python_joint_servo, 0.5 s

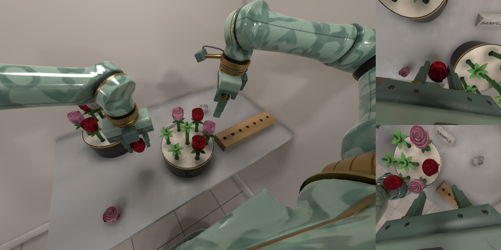R joints 111 70 -88 126 135 -109 40, 408 -281 216, 7 10 -99, 79 -61 0, 64. L joints 119 7 -111 98 -96 82 -125, 435 -17 144, 0 0 -100, -10 -100 0, 42. Torso joints 277. Base. Camera 160 -38 508, 57 -31 -76, -48 -88 0
right.servo_j([1.933, 1.225, -1.540, 2.208, 2.356, -1.911, 0.694])
right.gripper.move(0.064)
left.servo_j([2.073, 0.117, -1.945, 1.710, -1.683, 1.438, -2.180])
left.gripper.move(0.042)
torso.move(0.277)
base.move(0.000, 0.000, 0.000)

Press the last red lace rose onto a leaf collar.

right.servo_j([1.803, 1.119, -1.584, 1.782, 2.198, -1.868, 0.555])
left.servo_j([2.143, -0.129, -1.852, 1.400, -1.583, 1.599, -2.107])
left.gripper.move(0.038)
